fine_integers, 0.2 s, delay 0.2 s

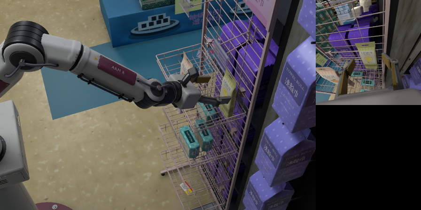R 793 -129 384, 86 19 -47, 21 -98 0, 94. Camera 353 -882 1343, 20 61 -77, 94 -34 -3
79303,-12909,38401,-25904,-2739,-15529,9433

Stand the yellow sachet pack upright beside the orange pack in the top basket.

82956,-11901,36359,-25947,-2633,-15560,9431
